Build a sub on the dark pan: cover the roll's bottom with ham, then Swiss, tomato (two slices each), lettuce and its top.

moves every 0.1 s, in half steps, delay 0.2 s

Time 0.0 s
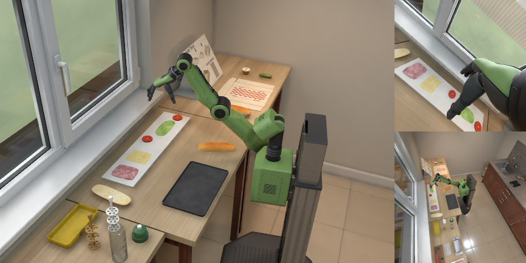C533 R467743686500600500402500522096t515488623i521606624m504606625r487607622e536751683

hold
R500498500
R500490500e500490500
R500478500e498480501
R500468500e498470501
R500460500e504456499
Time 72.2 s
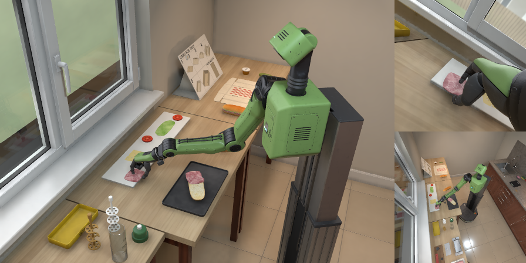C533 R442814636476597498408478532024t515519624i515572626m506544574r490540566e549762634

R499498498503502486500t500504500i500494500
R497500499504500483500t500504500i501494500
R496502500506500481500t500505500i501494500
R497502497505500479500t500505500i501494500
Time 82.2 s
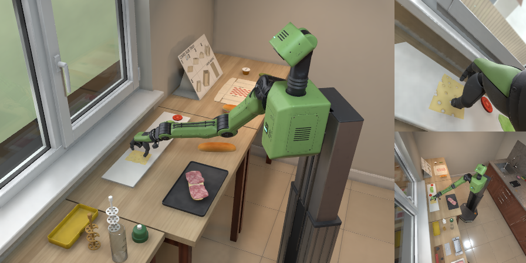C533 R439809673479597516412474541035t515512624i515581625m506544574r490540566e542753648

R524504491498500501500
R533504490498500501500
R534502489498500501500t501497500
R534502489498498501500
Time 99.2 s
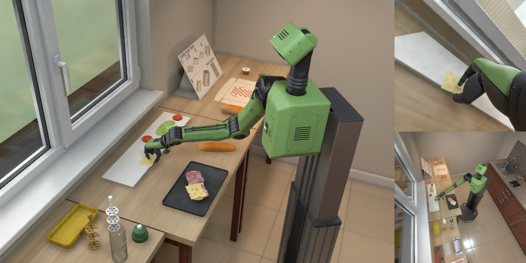C533 R455814666490598515410485541013t515525625i515562626m506544574r490540566e555757650

R496502500506502476500t500506500i501493500
R497502499505500479500t500506500i501493499
R501502497504500482500t500506499i501492498
Rt500506500i501492498
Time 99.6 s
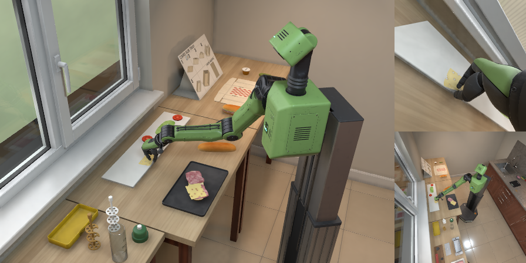C533 R454814665508598520409499542003t515532625i516556627m506544574r490540566e547756646

R504500499500500500500t500506499
R505500502499500513500t500506500
R506498504496500525500t500504499i500498499
R507498502493500528500t500508498i501494498m500500498r500500499
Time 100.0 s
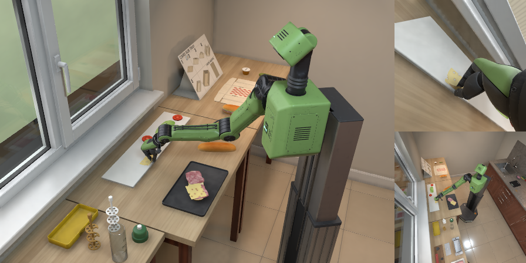C533 R455814665514597520409504542000t515536625i517551626m506544574r490540566e544756644

R506496500493498526500t500509497i501493498m500500497r500500497
R504494499495498521500m500500497
R500490500496498517500m500500497r500500497
R498482501497498516500t500509498m500500497r500501498
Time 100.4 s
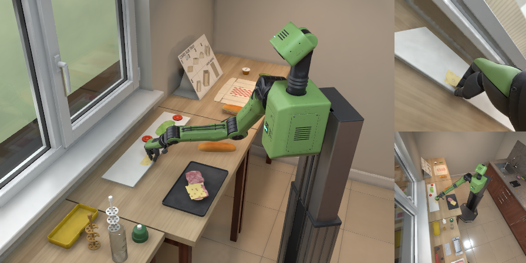C533 R456813665494598517410488541000t515536625i517551625m506544572r490540564e553757649

R496472501496498517500r500501498
R493458503498498518500
R491448505498498518500m500500499
R491442505498498518500
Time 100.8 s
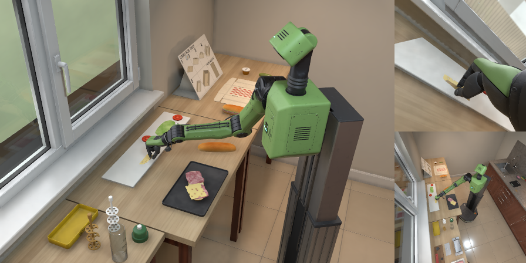C533 R455810666484598514411480540000t515537625i517551626m506544569r490541561e558756653

R493442505499498515500
R496450501500498511500
R500460500499498509500
R502476499
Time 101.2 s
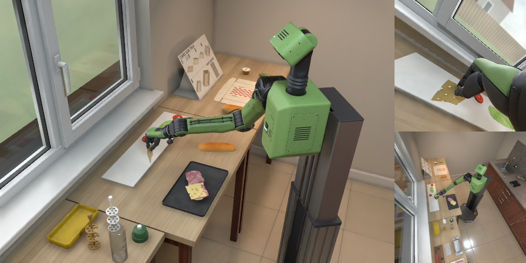C533 R453798667472595513413469539000t515537625i517552626m506544568r490541561e561753659

hold
R500500500500500500500
hold
hold
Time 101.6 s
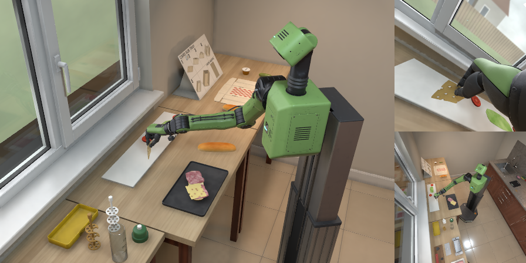C533 R453793667468594513414466539000t515537625i517552626m506544568r490541561e563751662

hold
R520498484500496500500
R539498468498490501500
R561498452496482501500
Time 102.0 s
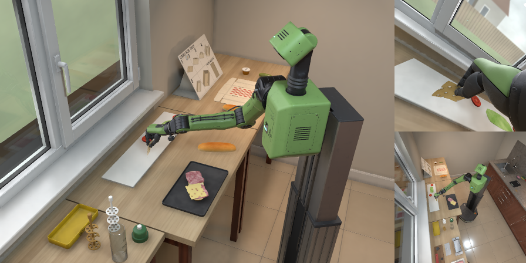C533 R453793666468594512414466539000t515537625i517552626m506544568r490541561e563751662

R571498439495476504500
R577500433495468504500
R577500431495464504500
R576500435494462502500
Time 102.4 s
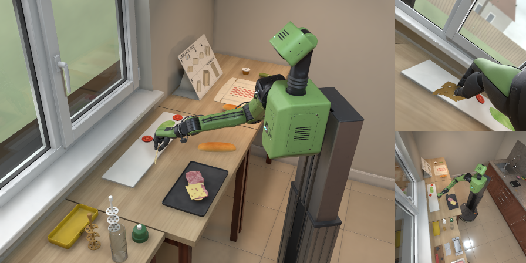C533 R465792656465594506410465527000t515537625i517552626m506544568r490541561e573748667

R572500441494462500500
R570498446494462500500
R566498449493462498500
R568502453493462498500
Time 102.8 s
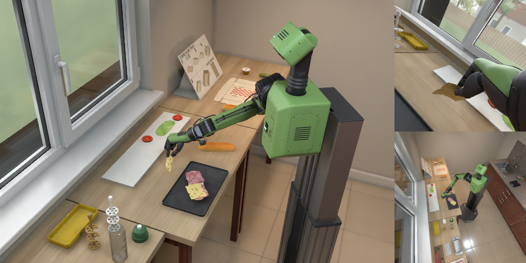C533 R478792644464593495407464507000t515537625i517552626m506544568r490541561e584739675

R566508460492464496500
R558522478490474495500
R547534495488486496500
R543544505487494499500
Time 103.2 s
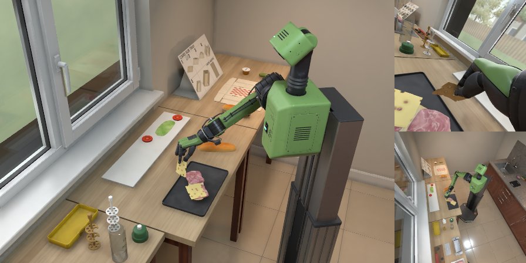C533 R493793633469593480408465482000t515537625i517552626m506544568r490541561e588729681

R543546505489496500500
R543546507492496501500
R544544505
R544538505494496500500
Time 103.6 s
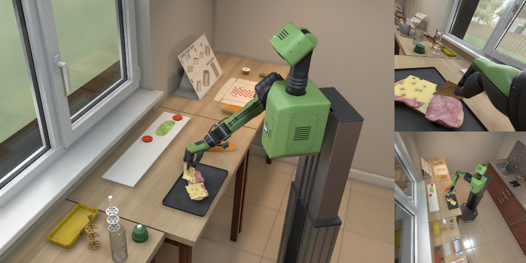C533 R502802633470591471409464481000t515537625i517552626m506544568r490541561e594730680

R543528505491496499500
R527516505493498498500
hold
hold
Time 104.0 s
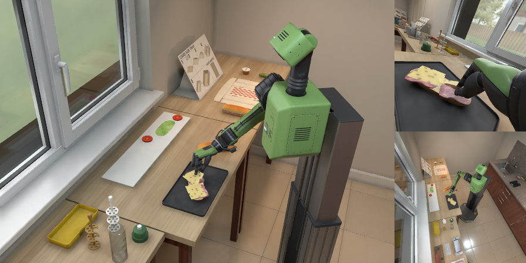C533 R511809634471589466409463480000t515537625i517552626m506544568r490541561e600732677

R500498500500500500500
hold
hold
R506484500498494494500
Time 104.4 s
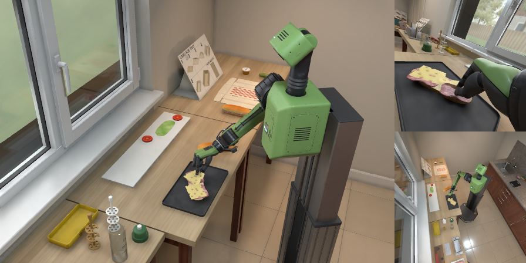C533 R511809634471589465409463480000t515537625i517552626m506544568r490541561e601732677

R509468496496486489500
R509458496493480486500
R509458496490478485500
R509462496485476489500
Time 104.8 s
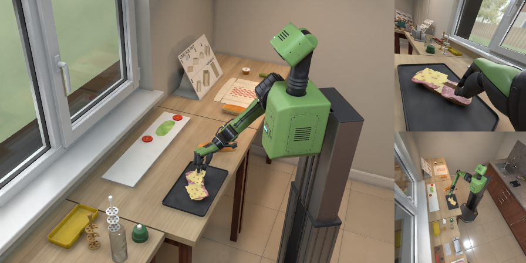C533 R513805633478590462409467475000t515537625i517552626m506544568r490541561e598727681

R509466496481478494500
R508474499480482499500
R506480500484486502500
R504488500490492502500
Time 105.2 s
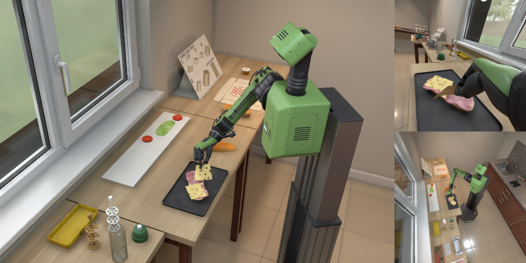C533 R515798633490587451411470465000t515537625i517552626m506544568r490541561e587714688

hold
hold
hold
hold
hold
